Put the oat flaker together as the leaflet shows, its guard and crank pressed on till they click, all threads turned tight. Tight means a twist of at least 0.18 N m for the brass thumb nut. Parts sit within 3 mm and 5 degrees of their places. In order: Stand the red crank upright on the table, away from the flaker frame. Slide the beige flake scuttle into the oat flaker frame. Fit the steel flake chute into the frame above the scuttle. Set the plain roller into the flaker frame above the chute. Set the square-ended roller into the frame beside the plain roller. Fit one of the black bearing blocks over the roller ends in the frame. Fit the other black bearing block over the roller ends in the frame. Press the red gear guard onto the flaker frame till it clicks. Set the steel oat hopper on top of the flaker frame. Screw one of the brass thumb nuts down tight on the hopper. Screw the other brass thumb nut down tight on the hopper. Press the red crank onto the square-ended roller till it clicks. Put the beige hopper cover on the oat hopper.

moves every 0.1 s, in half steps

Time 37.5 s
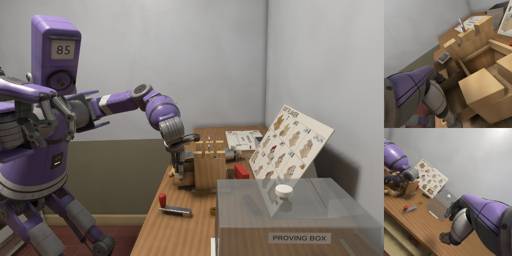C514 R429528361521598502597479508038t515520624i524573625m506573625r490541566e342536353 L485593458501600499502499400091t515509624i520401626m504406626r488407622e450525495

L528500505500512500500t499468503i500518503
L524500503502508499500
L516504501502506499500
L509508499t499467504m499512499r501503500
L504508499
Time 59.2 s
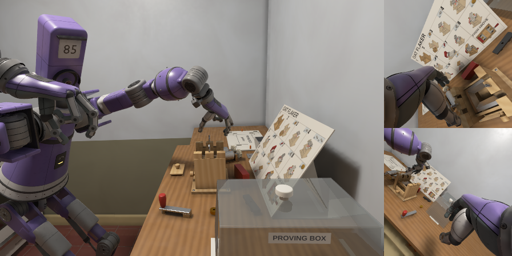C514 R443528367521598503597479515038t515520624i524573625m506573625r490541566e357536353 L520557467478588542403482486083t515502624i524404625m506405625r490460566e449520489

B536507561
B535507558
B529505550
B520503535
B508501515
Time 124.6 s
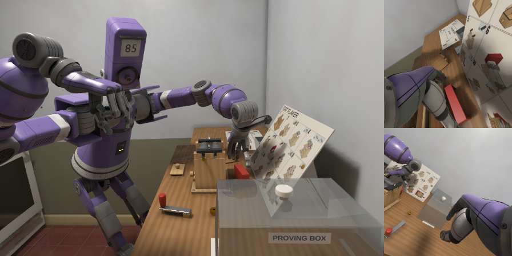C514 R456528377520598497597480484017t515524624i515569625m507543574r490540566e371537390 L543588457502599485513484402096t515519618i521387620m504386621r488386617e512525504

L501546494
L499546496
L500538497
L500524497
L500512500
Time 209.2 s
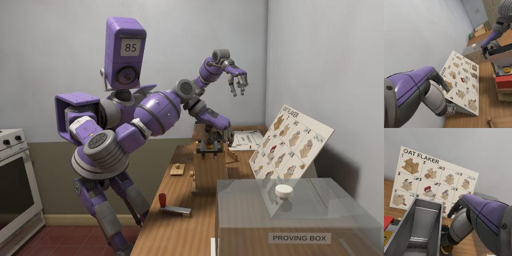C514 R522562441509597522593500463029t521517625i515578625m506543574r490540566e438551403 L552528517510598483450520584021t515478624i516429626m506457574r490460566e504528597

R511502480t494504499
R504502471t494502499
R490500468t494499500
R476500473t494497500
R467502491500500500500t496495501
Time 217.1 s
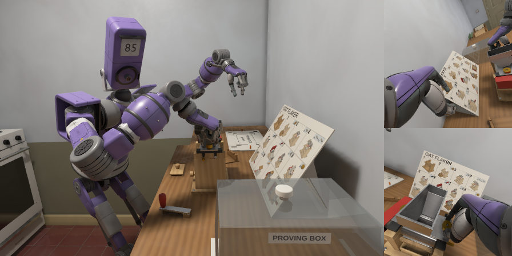C514 R511562442504597524598501482008t510531623i516563625m506545563r490543556e431553398 L552528517510598483450520584021t515478624i516429626m506457574r490460566e504528597

R501500502499506498500t517543476i509458476
hold
hold
hold
R501500502500514500500
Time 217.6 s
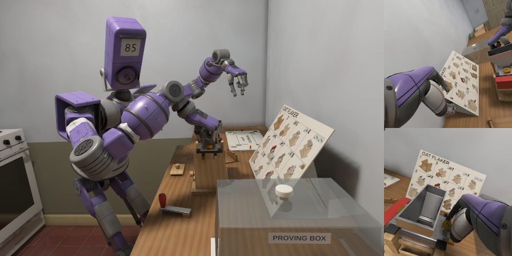C514 R511562442505597523598500480009t511531623i516563625m506545563r490543556e431553398 L552528516510598483450520584021t515478624i516429626m506457574r490460566e504528597

R501500502500526500500
R502500503500520500500
Rt517543475i510458476
hold
hold
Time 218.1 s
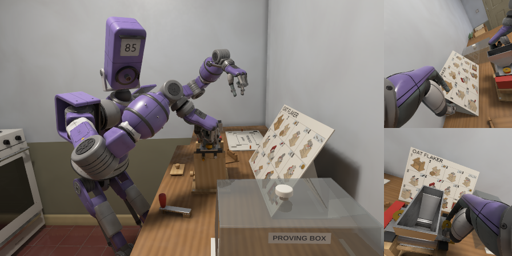C514 R511562442508597523595500468009t513530623i515563625m506545563r490543556e432553399 L552528516510598483450520584021t515478624i516429626m506457574r490460566e504528597

R502500503500512500500
R502500503500522500500
R502500503500516500500
hold
hold
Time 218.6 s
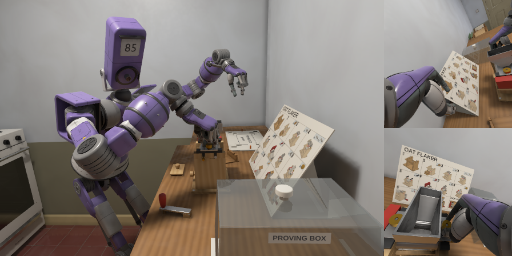C514 R511562442510597522591500459009t514530623i515564625m506545563r490543556e432552399 L552528516510598483450520584021t515478624i516429626m506457574r490460566e504528597

R501500502500500500500
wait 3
Rt513538481i508463482
Rt506517495i503483495
Rt500499500i500501500
hold
Rt501499500i499502500
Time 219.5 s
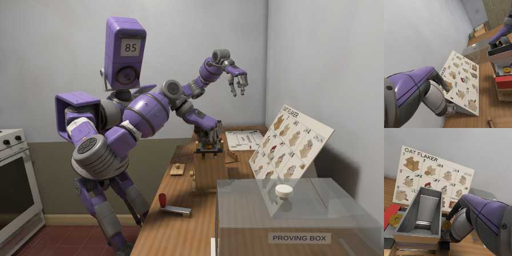C514 R511562442510597522591500460012t513528624i515566625m506545563r490543556e432553399 L552528517510598483450520584021t515478624i516429626m506457574r490460566e504528597

Rt502499500i500502500
Rt501496500i500504500m500500501
Rt501493500i500506500m500499505r500498504
Rt501495500i500504500m500499506r500497506
Ri500501500m500500506r500497507
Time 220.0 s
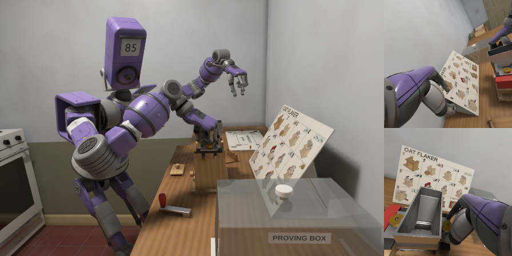C514 R511562442510597522591500459021t514522624i515572625m506544567r490541560e432552399 L552528517510598483450520584021t515478624i516429626m506457574r490460566e504528597

Rm500500506r500499505
R500490500500502500500t500501501m500499504r500500504
R500476497m500499503
R500462497
R498456497m500500502
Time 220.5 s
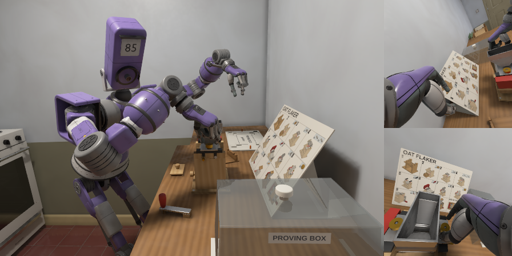C514 R511558442510597522591500458020t515522625i515572625m506543573r490540566e434550400 L552528517510598483450520584021t515478624i516429626m506457574r490460566e504528597

R498456497m500500501
R498462497
R498476497
hold
hold
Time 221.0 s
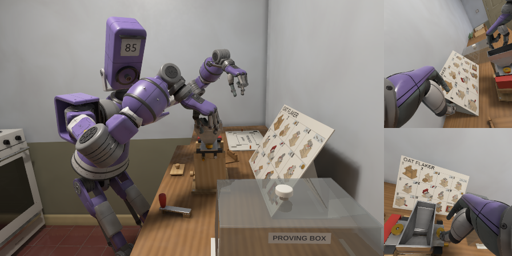C514 R511550441510597522591500459020t515523625i515572625m506543574r490540566e435545400 L552528517510598483450520584021t515478624i516429626m506457574r490460566e504528597

hold
Rt500499499i500501500
Rt500494500i501508501m499501508
Rt500482502i502518502m499506527
Rt500472500i505527500m499537546
Rt500473497i506523497m503560539
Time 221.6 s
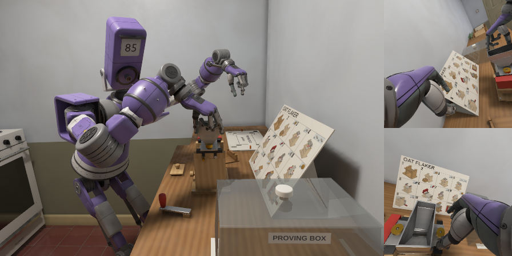C514 R511550441510597522591500459066t515499626i520597627m507563616r490540566e435545400 L552528517510598483450520584021t515478624i516429626m506457574r490460566e504528597

Ri503513497m503548521
Ri503505498m499525502
Rm499511500
hold
Rm500504500
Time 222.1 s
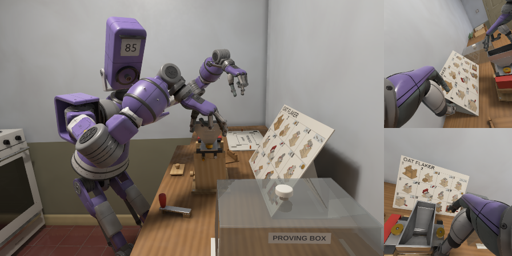C514 R511550441510597522591500459096t515488623i524602626m507606626r490540566e435545400 L552528517510598483450520584021t515478624i516429626m506457574r490460566e504528597

hold
R498500490498506501500t500511502i500497500m500495500
R493504469497518502500t500517502i500492500m500489500
R486506442495532503500t500516501i500492499m500489500
R481510421495544503500t500511500m500489500e469482480
R472512412493554505500t500511500i500493499m500489500e453458472
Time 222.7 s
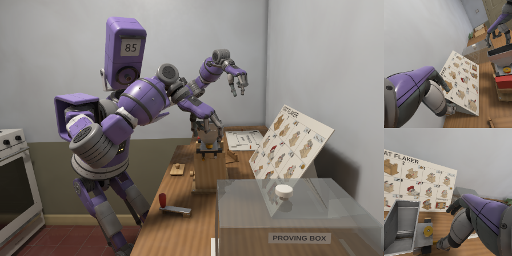C514 R508551430512598517580500440072t515506625i523592625m507594626r490540566e431544397 L552528517510598483450520584021t515478624i516429626m506457574r490460566e504528597

R465514415493560507500t500514500i500489500m500488500e453442474
R459520431494562509500i500488500m500488500e465440485
R453534454492562510500t500503500i500488500m500488500e478448493
R455552471492564510500t500502500i500495500m500494500e493458500
R465576478495564511500t500502500i500495500m500495500e509470506
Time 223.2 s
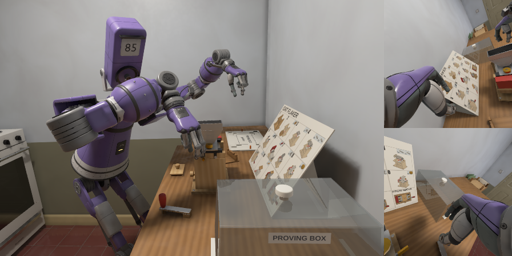C514 R497560413510599504535500406042t515518625i523576625m507576626r490540566e423530393 L552528517510598483450520584021t515478624i516429626m506457574r490460566e504528597

R476590480498562511500t501509498i500496499m500495498r500500499e520480511
R481594479500558510500t500501500i500499500m500498500r499500500e526486513
R483586480500554510500i501500500r500500501e528486515 Le498498501
R486572483500546507500r500500501e526490516
R488556486501536504500e523490516
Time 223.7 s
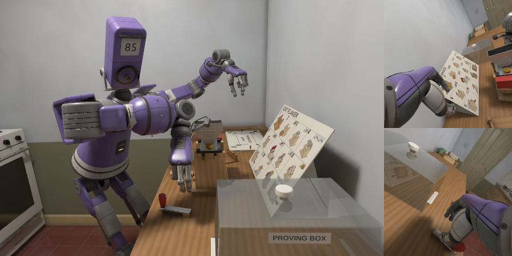C514 R491582408502600500484500401037t515521625i524573625m507573626r490540566e429526397 L552528517510598483450520584021t515478624i516429626m506457574r490460566e504528597

R490542490501528504500e519488513
R493528493501518504500i499500500e514494510
R499512498501508502500e505496504
hold
hold
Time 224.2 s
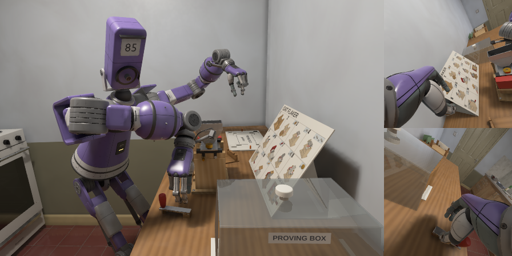C514 R490589406500600500470500405038t515520625i523573625m507573626r490540566e432524399 L552528517510598482450520584021t515478624i516429626m506457574r490460566e504528597

hold
R500518500e505498504
R500536500e509498506
R500546500e511508505
R502548499e508518501
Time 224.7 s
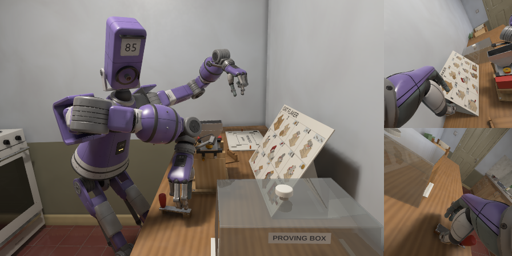C514 R490595406500600500470500405038t515520625i523573625m507573626r490540566e433525400 L552528517510598482450520584021t515478624i516429626m506457574r490460566e504528597

R500542500
R500530500
R500514500
R500506500
hold
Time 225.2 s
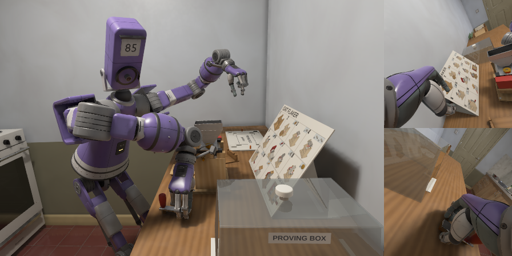C514 R490602406500600500470500405038t515520625i523573625m507573626r490540566e434529400 L552528517510598483450520584021t515478624i516429626m506457574r490460566e504528597

hold
Rt500504500i500498500m500496500
Rt500506500i500496500m500494500
Rt500506500i500496500m500494500
Rt500505500i500496500m500494500
Rt500505500i500496500m500494500
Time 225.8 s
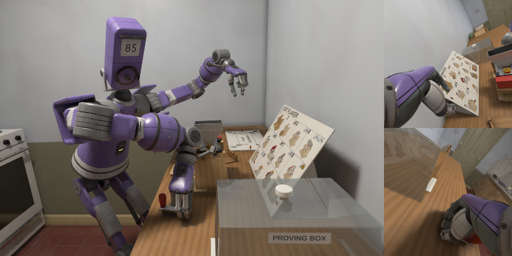C514 R490602406500600500470500405025t515527625i523569625m507566626r490540566e434529400 L552528517510598483450520584021t515478624i516429626m506457574r490460566e504528597

Rt500505500i500496501m500494500
Rt500502499i500496500m500499499
Rt500500499i500494500
Ri500494499
Rt500507499i500497499m500496499r500500499
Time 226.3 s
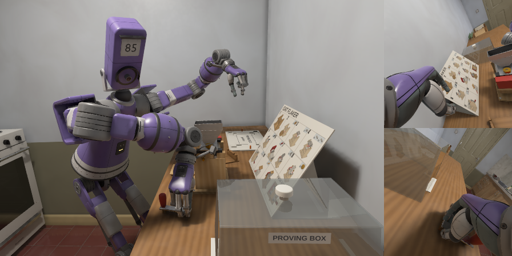C514 R490602406500600500470500405020t515527624i524562626m507563625r490540566e434529400 L552528517510598483450520584021t515478624i516429626m506457574r490460566e504528597

Rt502524493i499492497m499490496r500500497
Rt504536485i498486494m499484493
Rt505538482i497482493m499482491r500500497
Ri497481492m499481490r500500497
R500498500m498481491r500500497
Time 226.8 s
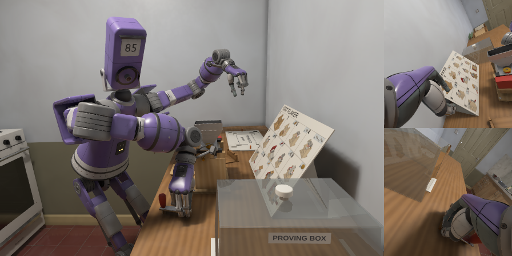C514 R490602406500600500470500405016t515532624i524562625m508562625r490540562e434529400 L552528517510598483450520584021t515478624i516429626m506457574r490460566e504528597

R500490500r500500497
R500480500r500501497
R500470500
R500462500m498480490r500501498
R500460500
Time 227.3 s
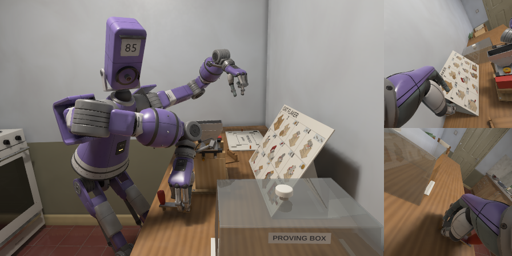C514 R490596406500600500470500405016t515531624i524562625m506562625r490541558e433526400 L552528517510598483450520584021t515478624i516429626m506457574r490460566e504528597

R500466500r500501498
R500480500
hold
hold
R500500500
R500498500502498499500
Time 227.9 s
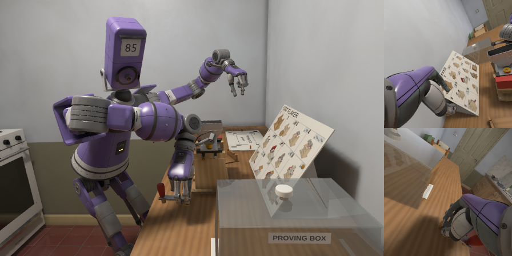C514 R490591406500600500470500405016t515531624i524562625m505562625r490542556e432524400 L552528517510598483450520584021t515478624i516429626m506457574r490460566e504528597

R503494500506490488500e478492489
R507488503513482476500
R508482504523472467500
R511478509532466458500
R512478511538462456500
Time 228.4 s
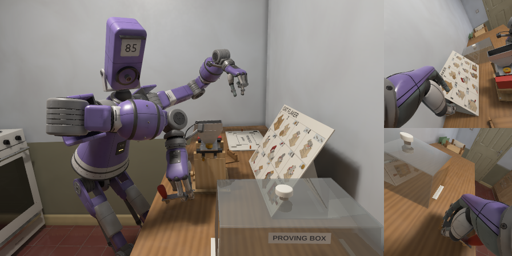C514 R493588408522596518491520402016t515531624i524562625m505562625r490542556e418524393 L552528517510598482450520584021t515478624i516429626m506457574r490460566e504528597

R514478510543458457500e398528469
R516480509546458461500e405534476
R517482507548460464500e426538486
R516484506550460467500e445536492
R519486506554460469500
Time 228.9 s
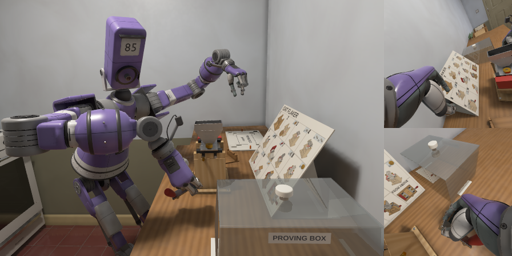C514 R497582413535568565538553424016t515531624i524562625m505562625r490542556e396533387 L552528517510598483450520584021t515478624i516429626m506457574r490460566e504528597

R522486507557460473500
R523486508557460477500
R524484513558462481500
R524484520557462487500
R521484529548468491500
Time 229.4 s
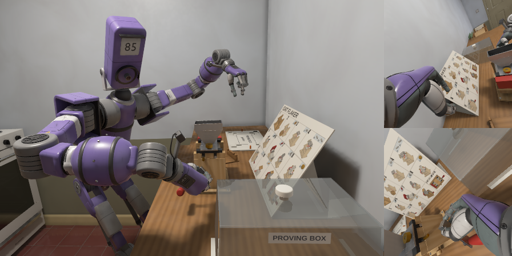C514 R502576417515520597567570475016t515531624i524562625m505562625r490542556e404547388 L552528517510598483450520584021t515478624i516429626m506457574r490460566e504528597

R518488536535476495500
R511492541518488497500
R504498541507496500500
R501500526
R500500507500500500500
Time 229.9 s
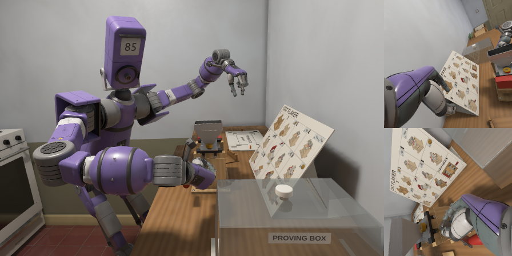C514 R505574426504503600571570495016t515531624i524562625m505562625r490542556e410552390 L552528517510598483450520584021t515478624i516429626m506457574r490460566e504528597

hold
hold
R499500506501504502500
R499500508503506500500
hold
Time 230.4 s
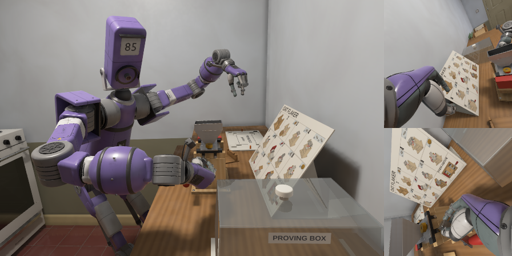C514 R505574427506502600571570494016t515531624i524562625m505562625r490542556e409552390 L552528517510598483450520584021t515478624i516429626m506457574r490460566e504528597

R500500503500502500500t504536482m500480489r500501500
hold
hold
hold
R501500502
R502500503500500503500
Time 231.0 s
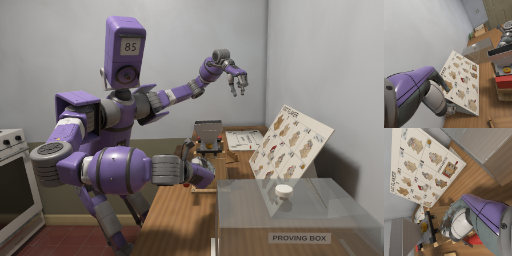C514 R505574428507502600571570494016t514531624i524562625m505562625r490543556e409552390 L552528517510598483450520584021t515478624i516429626m506457574r490460566e504528597

R502500506
R502500506
R502500506499500496500
R501498504500500493500
hold
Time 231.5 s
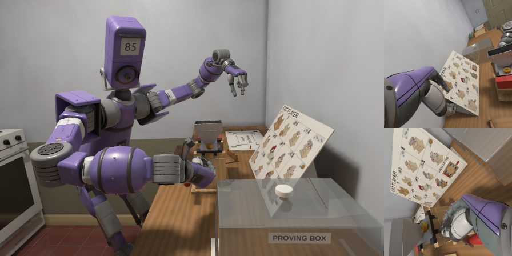C514 R505574429507502600572569493016t514531624i524562625m505562625r490543556e409553390 L552528517510598483450520584021t515478624i516429626m506457574r490460566e504528597

R498500504
R498500504500500503500
R498502504500500507500e502488496
R498502504501500512500
R501500504501500512500
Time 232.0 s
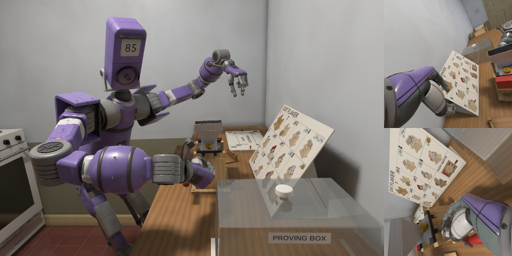C514 R505574429507502600569572494016t514531624i524561625m505562625r490543556e409551389 L552528517510598483450520584021t515478624i516429626m506457574r490460566e504528597

hold
R502502499
R502500499499500496500
R502498499500500493500
R500498500
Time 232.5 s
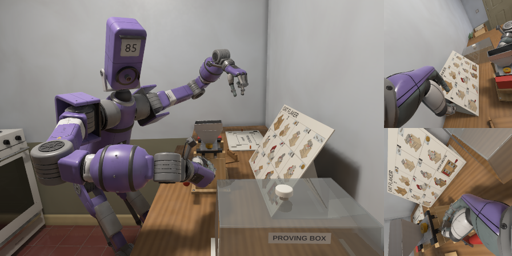C514 R505574429507502600569572494016t514531624i524561625m505562625r490543556e409551390 L552528517510598483450520584021t515478624i516429626m506457574r490460566e504528597

R498500501
hold
hold
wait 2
R500498503
R501498504
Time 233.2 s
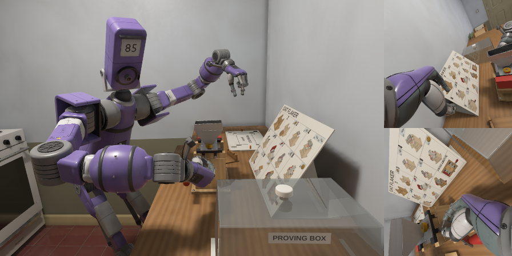C514 R505574430507502600570572493016t514531624i524561625m505562625r490543556e409551390 L552528517510598483450520584021t515478624i516429626m506457574r490460566e504528597

R502500506
R500500507
R499500506
R501500504
R501500504
